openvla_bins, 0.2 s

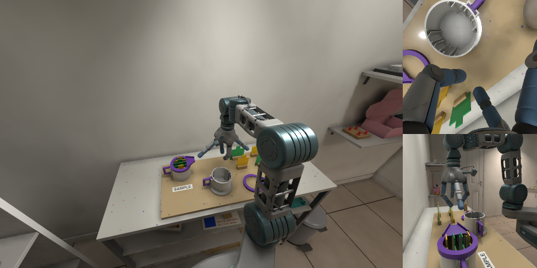R 113 101 728, 0 82 58, -21 -56 80, 23, tips 0 -21 158, 123 0 139, 0 21 157, -124 0 139. Camera 1523, 0 -81 -58

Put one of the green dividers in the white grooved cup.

154 112 148 128 128 128 37 128 128 128 128 128 128 128 128 128 128 128 128
